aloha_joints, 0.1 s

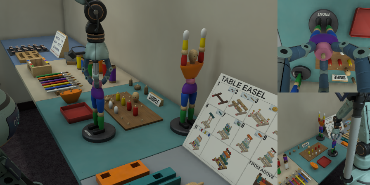R joints 0 13 125 0 36 -83, 371 -3 221, -1 0 -100, 12 99 0, 32, tips 0 -25 146, 20 12 146, -21 12 146. Torso joints 287. Base. Camera 318 -963 593, 20 90 -40, 98 -20 2
[0.006, 0.228, 2.173, -0.005, 0.626, -1.451, 0.23, 0.000, -0.025, 0.146, 0.020, 0.012, 0.146, -0.021, 0.012, 0.146, 0.287, 0.000, 0.000, 0.000]

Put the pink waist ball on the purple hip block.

[0.006, 0.228, 2.173, -0.005, 0.626, -1.451, 0.12, 0.000, -0.024, 0.146, 0.019, 0.011, 0.146, -0.020, 0.011, 0.146, 0.287, 0.000, 0.000, 0.000]
